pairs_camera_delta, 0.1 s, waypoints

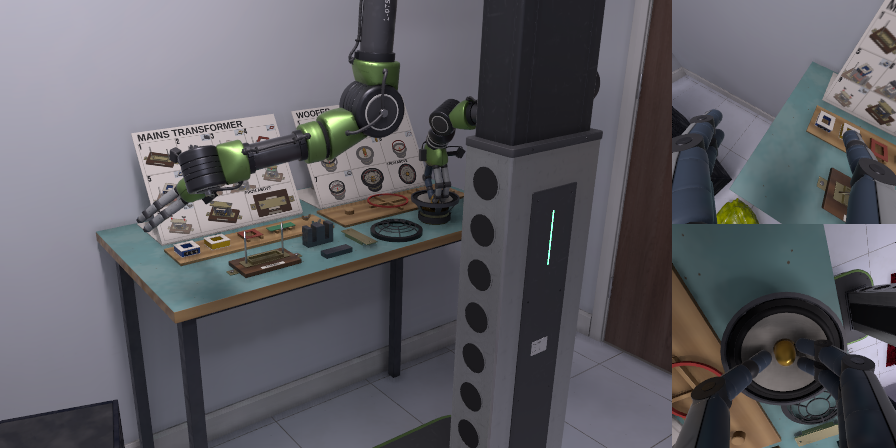R 272 -78 1879, 4 96 29, 32 26 -91, 27, tips 0 -22 145, 12 21 146, -12 21 147. L -343 -33 1432, -63 41 66, 53 -40 75, 126, tips 0 75 145, 12 -74 147, -12 -74 147. Base. Camera 659, -1 -94 -35

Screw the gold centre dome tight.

R: position x=+1 y=+1 z=+0 rotation rx=-0.1 ry=+0.3 rz=+0.7 grip=-2 thumb thumb_x=+0 thumb_y=+2 thumb_z=+0 index index_x=+0 index_y=-2 index_z=+0 middle middle_x=+0 middle_y=-3 middle_z=+0 | L: position x=+0 y=+0 z=+1 | base forward=+0 left=+0 turn_left=-0.1
